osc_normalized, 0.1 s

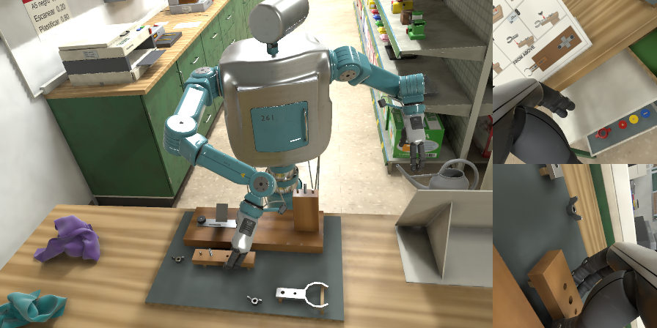R 617 -201 32, -11 -51 -85, 97 -22 1, 36, tips 15 20 125, 24 71 126, 6 71 126. L 330 388 82, -13 0 -99, -99 0 13, 96, tips 15 12 123, 21 -106 124, 4 -106 125. Base. Camera 1286 -91 812, -81 -4 -58, 5 99 -13

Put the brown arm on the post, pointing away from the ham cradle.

[0.000, 0.000, 0.000, 0.000, 0.000, 0.000, 0.58, 0.006, 0.075, -0.027, -0.003, -0.037, -0.010, -0.003, -0.035, -0.012, 0.000, 0.000, 0.000, 0.000, 0.000, 0.000, -1.00, 0.000, 0.000, 0.000, 0.000, 0.000, 0.000, 0.000, 0.000, 0.000, 0.000, 0.000, 0.000]
